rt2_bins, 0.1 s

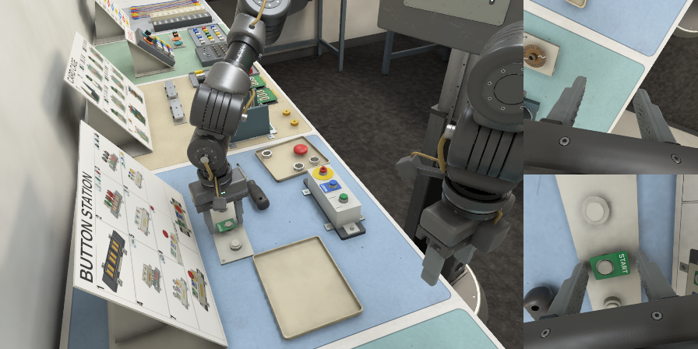R 635 -114 23, -1 0 -100, 98 -20 -1, 56. L 486 292 171, 0 0 -100, -100 10 0, 56. Base. Camera 862 434 617, -41 -67 -62, -82 57 -8

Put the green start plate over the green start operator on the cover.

0 128 128 128 130 127 128 169 128 128 128 128 128 128 124 128 128 128
